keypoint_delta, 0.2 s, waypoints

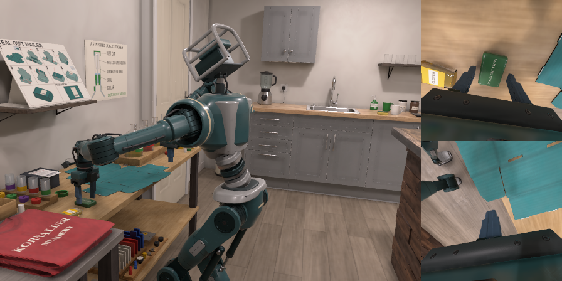R -196 505 1883, 1 100 0, -87 1 50, 0. L -484 545 1389, 0 100 0, 42 0 91, 66. Base. Camera 574, 1 20 98, 100 -4 0

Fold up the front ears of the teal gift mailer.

R500500500500500500500500500 L512474517490500462509500540 B500500500
